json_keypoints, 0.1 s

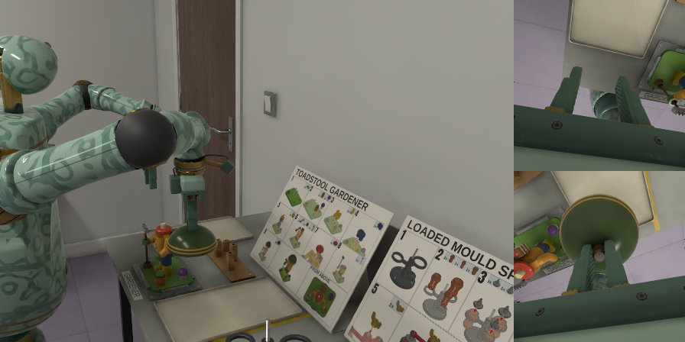R 432 -173 229, 1 0 -100, -12 -99 0, 15. L 409 253 196, 1 -1 -100, 9 -100 1, 43. Base. Camera 194 -1164 654, 35 89 -29, 93 -37 1
{"right": {"points": [430.8, -172.8, 348.5, 433.8, -155.4, 228.6, 429.7, -189.8, 228.5]}, "left": {"points": [408.4, 254.1, 316.1, 412.3, 222.0, 196.3, 406.7, 284.6, 195.8]}, "base": [0.0, 0.0, 0.000]}

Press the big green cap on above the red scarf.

{"right": {"points": [422.4, -126.5, 369.7, 423.8, -115.8, 249.7, 422.4, -135.8, 249.6]}, "left": {"points": [408.6, 254.3, 316.1, 412.7, 222.2, 196.3, 407.1, 284.8, 195.8]}, "base": [0.0, 0.1, 0.000]}
